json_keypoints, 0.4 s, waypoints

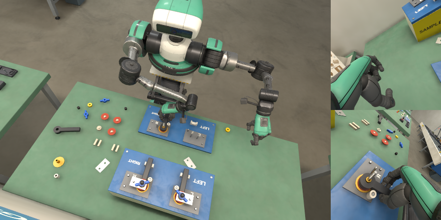R 385 61 42, 4 -2 -100, 1 -100 2, 16, tips 15 30 124, 24 61 126, 7 62 125, -10 43 56, -22 42 51. L 421 481 173, 1 -1 -100, -96 -27 0, 31, tips 16 -15 108, 16 -79 109, 7 -44 74, -10 -40 66, -22 -39 60. Base. Camera 912 128 990, -52 -8 -85, -27 96 8
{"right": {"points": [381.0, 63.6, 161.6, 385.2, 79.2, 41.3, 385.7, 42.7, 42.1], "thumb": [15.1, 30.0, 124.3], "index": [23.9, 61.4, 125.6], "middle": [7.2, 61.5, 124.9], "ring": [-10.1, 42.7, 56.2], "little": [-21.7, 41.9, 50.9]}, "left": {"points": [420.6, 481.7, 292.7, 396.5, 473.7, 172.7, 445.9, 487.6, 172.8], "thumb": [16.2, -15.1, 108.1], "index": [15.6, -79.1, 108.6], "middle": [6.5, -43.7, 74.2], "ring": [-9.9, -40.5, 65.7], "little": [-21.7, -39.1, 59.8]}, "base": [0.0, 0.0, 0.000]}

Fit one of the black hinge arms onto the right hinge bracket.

{"right": {"points": [380.9, 63.9, 161.0, 385.3, 72.0, 40.9, 385.6, 50.2, 41.4], "thumb": [17.4, 52.0, 117.1], "index": [21.8, 49.1, 121.4], "middle": [5.9, 51.8, 120.7], "ring": [-10.3, 43.0, 56.0], "little": [-21.1, 41.0, 51.7]}, "left": {"points": [420.5, 481.9, 292.9, 365.8, 465.3, 172.7, 476.5, 496.3, 173.0], "thumb": [15.2, 10.5, 123.2], "index": [23.1, -104.2, 124.4], "middle": [6.0, -98.7, 125.2], "ring": [-9.9, -40.4, 65.2], "little": [-21.5, -39.1, 60.0]}}
